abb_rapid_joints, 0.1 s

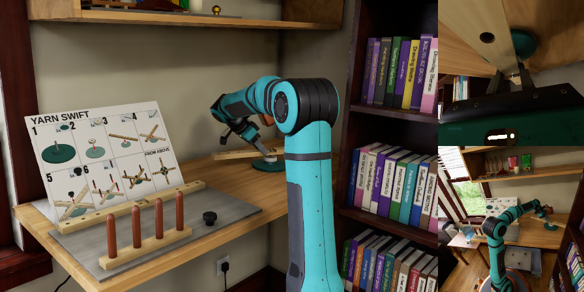R joints 26 8 98 -44 78 100, 598 -428 68, -29 -61 -73, 91 -42 0, 32. Camera -299 657 481, 69 -67 -28, -69 -72 2
MoveAbsJ [25.9,7.7,97.8,-43.9,78.2,100.1], vmax, fine, tool0;
g_MoveTo 31.5;

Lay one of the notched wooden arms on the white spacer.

MoveAbsJ [25.8,7.8,98.4,-44.1,77.7,100.7], vmax, fine, tool0;
g_MoveTo 0.0;
